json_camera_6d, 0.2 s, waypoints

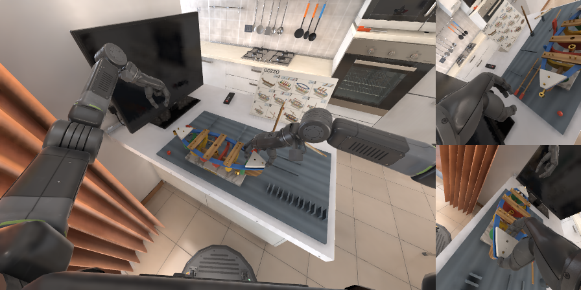R 148 55 537, 0 69 73, -86 -37 35, 58, tips 15 11 124, 24 84 126, 6 84 125, -10 43 56, -22 42 51. L -256 -184 652, 0 68 73, -84 40 -37, 25, tips 15 -27 124, 24 -66 125, 6 -67 125, -10 -41 66, -21 -39 60. Base. Head 3 47. Camera 1486, 0 -68 -73
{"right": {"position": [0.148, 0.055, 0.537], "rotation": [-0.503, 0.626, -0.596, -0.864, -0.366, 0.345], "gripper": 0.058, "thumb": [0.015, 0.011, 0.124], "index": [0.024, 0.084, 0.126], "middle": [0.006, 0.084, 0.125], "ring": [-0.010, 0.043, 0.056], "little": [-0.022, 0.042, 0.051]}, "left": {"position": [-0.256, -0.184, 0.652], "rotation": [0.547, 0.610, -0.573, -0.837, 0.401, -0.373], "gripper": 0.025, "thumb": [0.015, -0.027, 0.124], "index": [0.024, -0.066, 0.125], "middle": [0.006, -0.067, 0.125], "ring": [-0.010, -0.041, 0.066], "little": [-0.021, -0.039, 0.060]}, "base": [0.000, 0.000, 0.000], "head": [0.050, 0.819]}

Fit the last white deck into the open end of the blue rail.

{"right": {"position": [0.148, 0.056, 0.538], "rotation": [-0.503, 0.626, -0.595, -0.864, -0.366, 0.345], "gripper": 0.043, "thumb": [0.014, 0.020, 0.124], "index": [0.023, 0.079, 0.126], "middle": [0.006, 0.079, 0.125], "ring": [-0.011, 0.043, 0.056], "little": [-0.021, 0.041, 0.051]}, "left": {"position": [-0.256, -0.184, 0.652], "rotation": [0.547, 0.611, -0.572, -0.837, 0.400, -0.373], "gripper": 0.025, "thumb": [0.015, -0.027, 0.124], "index": [0.024, -0.066, 0.125], "middle": [0.006, -0.067, 0.125], "ring": [-0.010, -0.041, 0.066], "little": [-0.021, -0.039, 0.060]}, "base": [0.000, 0.000, 0.000], "head": [0.048, 0.818]}
